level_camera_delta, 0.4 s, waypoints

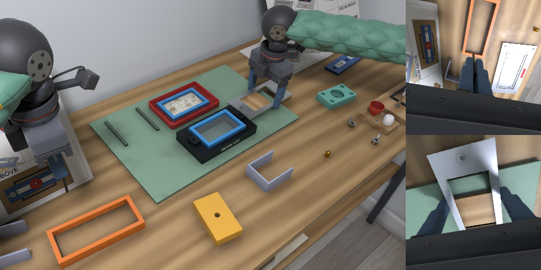R 205 635 811, 0 100 0, 64 0 -76, 83. L -200 468 385, 4 100 2, 53 -1 -85, 4. Base. Camera 667, 4 70 71, 100 -6 0

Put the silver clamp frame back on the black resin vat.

R500491500500500500487 L500500500500500500496 B500500500
